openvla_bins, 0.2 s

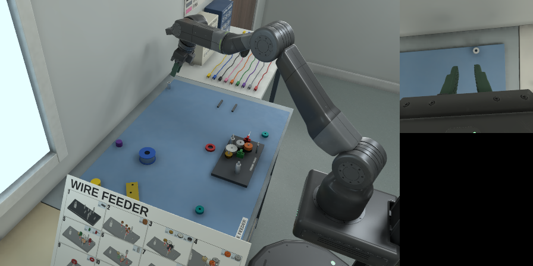R -101 -255 1413, -37 63 69, 38 -57 73, 28. Base. Camera 1688, 7 -76 -64

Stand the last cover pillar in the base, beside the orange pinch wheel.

112 128 157 130 125 131 65 128 128 128
